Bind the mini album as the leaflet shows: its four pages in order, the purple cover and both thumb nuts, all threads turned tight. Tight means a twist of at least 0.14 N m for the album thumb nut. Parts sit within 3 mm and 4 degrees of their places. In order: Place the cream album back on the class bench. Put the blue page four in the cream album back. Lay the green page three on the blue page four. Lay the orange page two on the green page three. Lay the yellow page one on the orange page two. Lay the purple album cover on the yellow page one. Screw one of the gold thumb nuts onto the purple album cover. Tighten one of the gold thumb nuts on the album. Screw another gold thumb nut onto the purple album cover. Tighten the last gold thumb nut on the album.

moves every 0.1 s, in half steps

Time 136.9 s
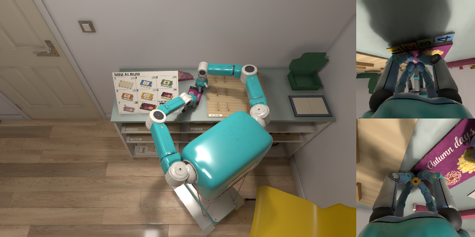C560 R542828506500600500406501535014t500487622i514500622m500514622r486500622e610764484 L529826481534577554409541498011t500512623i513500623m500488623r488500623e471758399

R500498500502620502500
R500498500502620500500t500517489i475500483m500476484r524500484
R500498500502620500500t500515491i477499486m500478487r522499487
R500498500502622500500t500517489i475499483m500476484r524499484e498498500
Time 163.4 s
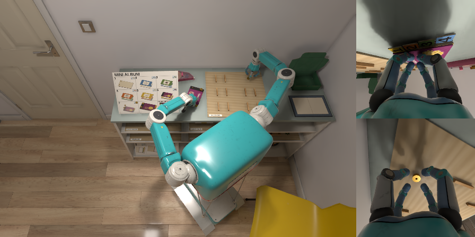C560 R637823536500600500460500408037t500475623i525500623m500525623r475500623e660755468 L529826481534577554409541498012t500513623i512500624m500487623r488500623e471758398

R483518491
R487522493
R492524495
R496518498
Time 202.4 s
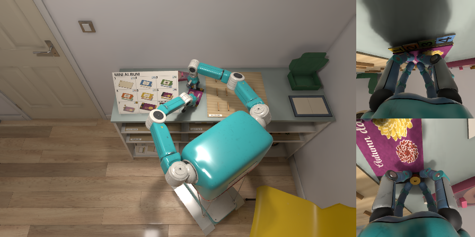C560 R526828511500600500470500596026t500481623i520500623m500520623r480500623e592776480 L529826481534577554409541498011t500512623i513500623m500487623r488500623e471758398

R500498500498394500500t500506500i494500499m500494499r505500499
R500500500498434500500t500507496i489500494m500488494r512500494
R500502498500482500500t500516489i478500485m500477485r524500484
R500502500502536500500t500522484i471500478m500470477r532500476e500498502 Li509500503
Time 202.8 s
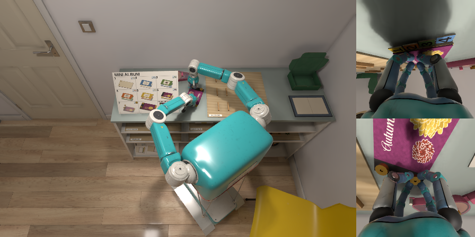C560 R526828511500600500429500570015t500485622i514500622m500514622r485500622e592775480 L529826481534577554409541498011t500512623i513500623m500487623r488500623e471758398

R500500500500576500500t500523484i470500477m500469476r533500474
R500498500500592500500i471500478m500470477r532500475 Li509500502
R500498498502596500500t500522485 Lt500503500
R500498498502596500500
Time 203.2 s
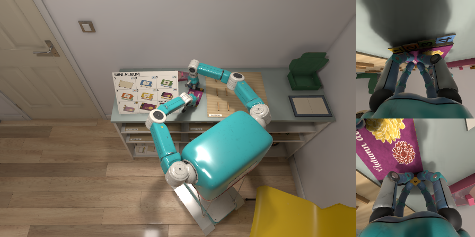C560 R527828511501600500491500600014t500486622i513500621m500514622r486500622e592776480 L529826481533577554409541498011t500513623i513500623m500487623r488500623e471758399

R500498498502590502500
R500498498500558502500 Lt500503501
R500498500500524500500
Lt500502502i508500504
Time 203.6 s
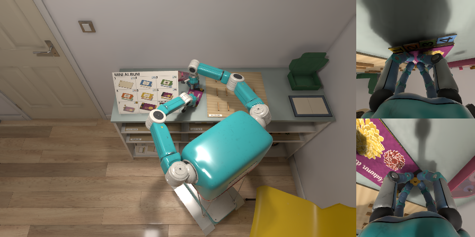C560 R527828511500600500525500597015t500486622i513500621m500514622r485500622e592777479 L529826481533577554409541498012t500513622i513500622m500487623r488500623e471758399

hold
Rt500517489i478500485m500476484r526500483
R500496498t500506497i492500496m500491496r510500496
Rt500499500i501500500m500501500r499500500
R500494500t500498500i502500500m500502500r498500500
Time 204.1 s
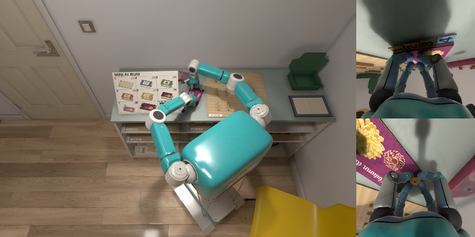C560 R527828511500600500525500597018t500484622i515500622m500516622r483500623e592777479 L529826481533577554409541498011t500513623i513500623m500487623r488500623e471758398

Rt500497500i503500500m500503500r497500500
Rt500496500i504500500m500503500r497500500 Li508500504
R500496498t500490500i510500501m500510500r490500500 Lt500502501
Rt500491501i510500502r491500500
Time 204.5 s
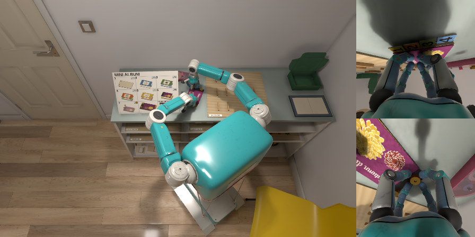C560 R526828511500600500526500597026t500479622i519500622m500519622r479500623e592777479 L529826481533577554409541498012t500513623i513500623m500487623r488500623e471758398

Rm500508501r493500500
Ri505500501
hold
R502490500t500499500 L502500500i509500503
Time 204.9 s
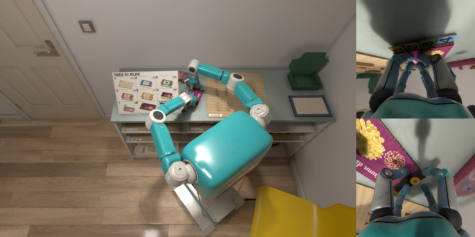C560 R526828511500600500526500597040t500473623i527500623m500527623r473500623e592777479 L529826481533578554409541498012t500513623i512500624m500487623r488500623e471758398

R502482500m500501500 L502492500
R502468500 L502478498
R506456498t500496500i504500500m500505500r496500500 L501464492t500503500i510500502m500496500r496500500
R516450495t500488500i513500500m500513500r488500500e519472511 L501458480t500511499i511500498m500488500r487500500
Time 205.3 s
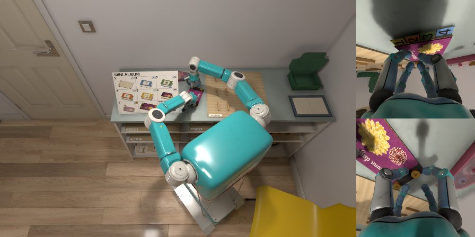C560 R527820511500600500526500597045t500471623i529500623m500529623r471500623e592775480 L529821480533578553409541498016t500516624i522500626m500486623r486500623e470755398

R524450494t500482500i519500500m500519500r481500500e529476510 L499458464t500519499i514500497m500480500r479500500
R532450494t500485500r484500500 L496462448t500519499i514500497m500479500r479500500
R537450491 L495468436t500513500
R537452491 L495470430e454474471
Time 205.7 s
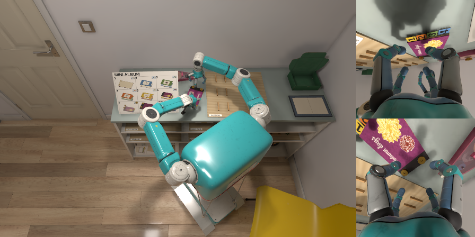C560 R533811510500600500526500597077t500455623i545500623m500545623r455500623e599770482 L528815470533578554409541498054t500535623i534500623m500467623r467500623e463746394

R533458492e535476508 L497470430e442518468
R524468494e529474506 L497474432e437556464
R516478495e518480505 L495476438r499500500e445564466
L497480456e464546475
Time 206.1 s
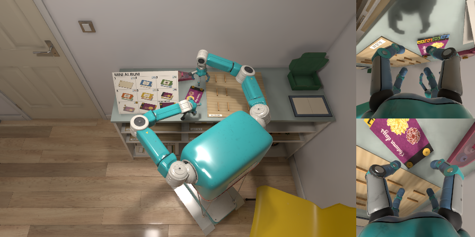C560 R539805509500600500526500597080t500454623i546500623m500547623r454500623e605765484 L527809455533578553409541498059t500536623i537500623m500464623r464500623e451753387

R504494500 L498486472e479528484
L501492486e491514493
hold
R502498498
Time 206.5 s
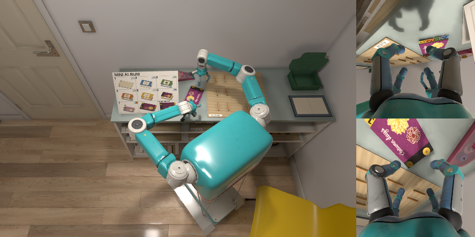C560 R539804509500600500526500597080t500454623i546500623m500547623r453500623e606765484 L527808452533578553409541498059t500536623i537500623m500464623r463500623e448757385

hold
hold
hold
hold
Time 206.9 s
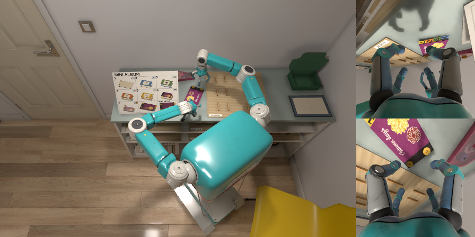C560 R539804509500600500526500597080t500454623i546500623m500547623r453500623e606765484 L527808452533578553409541498059t500536623i537500623m500464623r463500623e448757385

hold
hold
hold
hold
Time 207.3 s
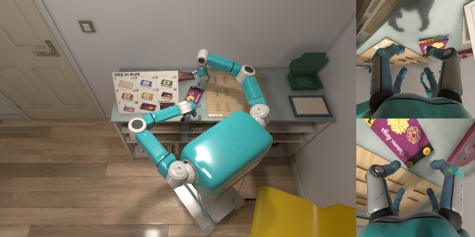C560 R539804509500600500526500597080t500454623i546500623m500547623r453500623e606765484 L527808452533578553409541498059t500536623i537500623m500464623r463500623e448757385

done
